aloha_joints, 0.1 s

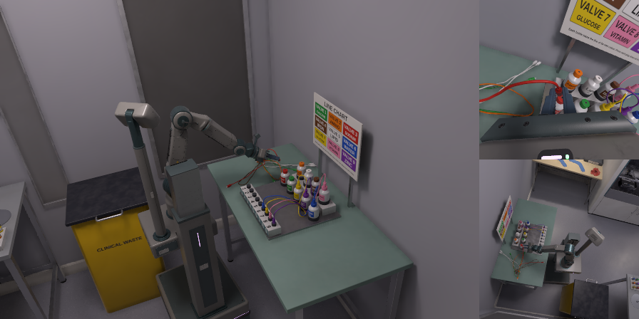R joints 81 9 -18 128 -165 18 143, -43 -547 173, -24 -85 -47, -91 2 42, 12. Torso joints 427. Base. Camera -1606 340 1295, 78 -33 -53, -44 -89 -9
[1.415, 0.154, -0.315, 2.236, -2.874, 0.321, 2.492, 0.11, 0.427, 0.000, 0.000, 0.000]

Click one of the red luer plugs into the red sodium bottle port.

[1.744, 0.155, -0.002, 2.189, -2.893, 0.239, 2.508, 0.00, 0.427, 0.000, 0.000, 0.000]
